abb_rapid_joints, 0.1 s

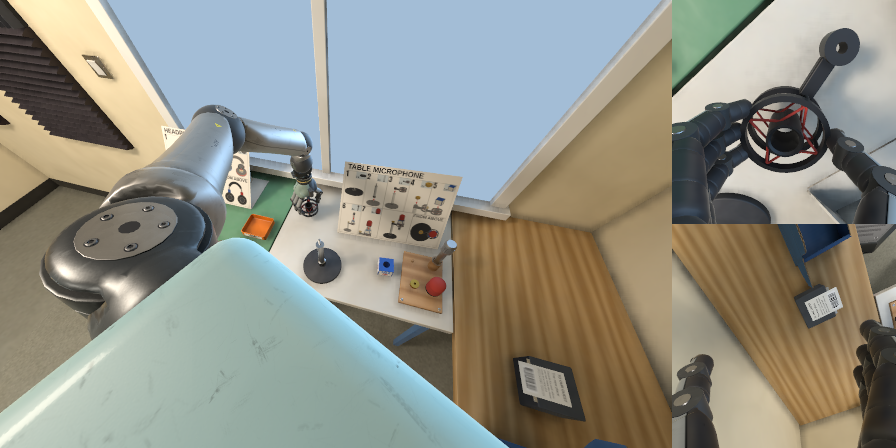R joints -3 129 -6 105 -70 35 20, 408 -534 474, 0 0 -100, 0 100 0, 126, tips 0 -75 145, 23 74 147, 0 74 147, -23 74 147. L joints 76 53 -117 60 -52 10 -96, 525 525 72, 0 0 -100, 95 -32 0, 72, tips 0 47 145, 23 -36 146, 0 -44 147, -23 -38 147. Torso joints 882. Base. Head 38 55. Camera 112 45 818, 45 36 -82, 62 -78 0
T_ROB_R: MoveAbsJ [-2.9,129.3,-5.6,104.7,-69.5,35.4,20.3], vmax, fine, tool0;
T_ROB_R: g_MoveTo 126.1;
T_ROB_R: Set_thumb [0.0,-75.3,145.1];
T_ROB_R: Set_index [23.0,73.6,146.7];
T_ROB_R: Set_middle [0.0,73.6,146.7];
T_ROB_R: Set_ring [-23.0,73.6,146.7];
T_ROB_L: MoveAbsJ [75.7,53.4,-116.6,59.9,-52.3,10.2,-96.3], vmax, fine, tool0;
T_ROB_L: g_MoveTo 72.5;
T_ROB_L: Set_thumb [0.0,46.6,144.7];
T_ROB_L: Set_index [23.0,-35.8,146.5];
T_ROB_L: Set_middle [0.0,-43.5,146.7];
T_ROB_L: Set_ring [-23.0,-37.8,146.8];
Set_torso [882.0];
Set_base [0.0,0.0,0.0];
Set_head [38.3,54.9];

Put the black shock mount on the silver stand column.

T_ROB_R: MoveAbsJ [-3.1,129.3,-5.6,104.6,-69.5,35.4,20.4], vmax, fine, tool0;
T_ROB_L: MoveAbsJ [77.2,56.8,-112.6,67.6,-56.5,5.5,-83.4], vmax, fine, tool0;
T_ROB_L: g_MoveTo 58.0;
T_ROB_L: Set_thumb [0.0,11.8,137.0];
T_ROB_L: Set_index [23.0,-15.3,142.5];
T_ROB_L: Set_middle [0.0,-24.9,144.7];
T_ROB_L: Set_ring [-23.0,-15.2,142.0];
Set_base [-0.1,0.1,0.0];
Set_head [38.1,54.9];
